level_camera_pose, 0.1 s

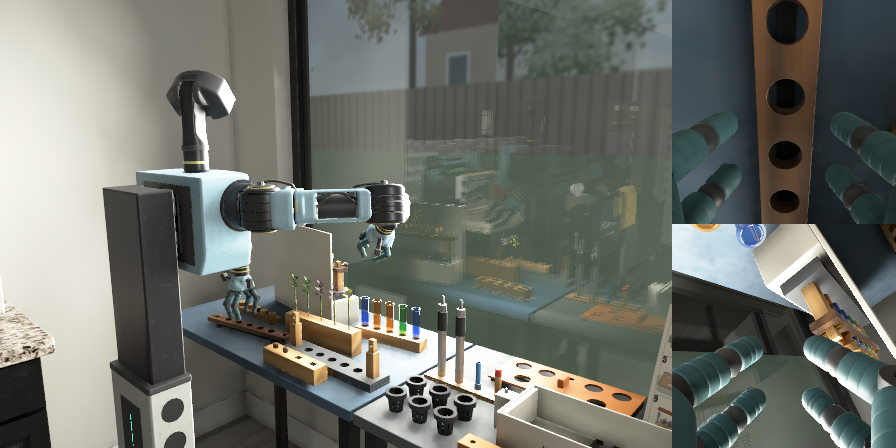R 105 387 1642, -24 70 67, -94 -33 1, 23, tips 19 -20 131, 19 19 131, -19 19 131, -19 -20 131. L -325 605 1714, 0 100 0, 58 0 81, 54, tips 19 35 131, 19 -35 131, -19 -35 131, -19 35 131. Base. Camera 673, 0 18 98, 100 2 0
R526597660476570567406467501023t500500500i500500500m500500500r500500500 L419651679500600500558500581054t500500500i500500500m500500500r500500500 B500500500

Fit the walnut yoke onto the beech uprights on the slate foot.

Rm500501501 L419653679500600500558500581054m500499500r500501500
